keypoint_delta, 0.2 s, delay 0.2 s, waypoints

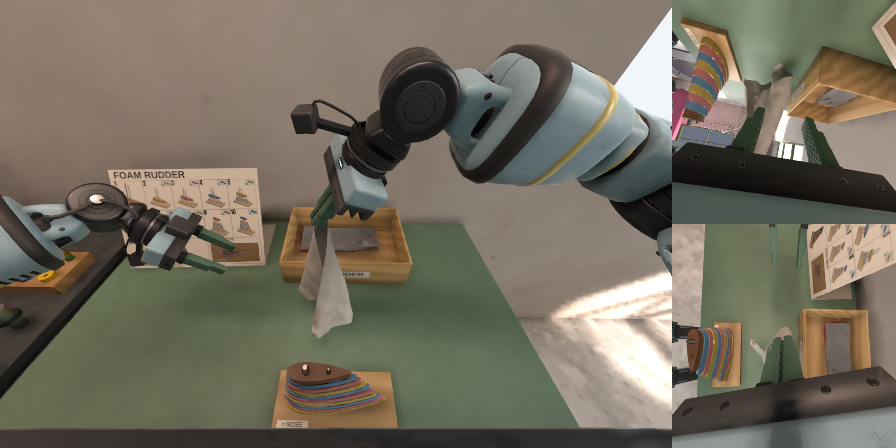R -27 237 271, -50 86 10, -17 -22 96, 2. L -235 373 298, 77 64 2, -2 -1 100, 50. Base. Head 0 43. Camera 587, 0 68 73, 100 0 0

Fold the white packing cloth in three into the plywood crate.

R499429510500499475504505485 L471511484526462500526462500 B501500500 E500499
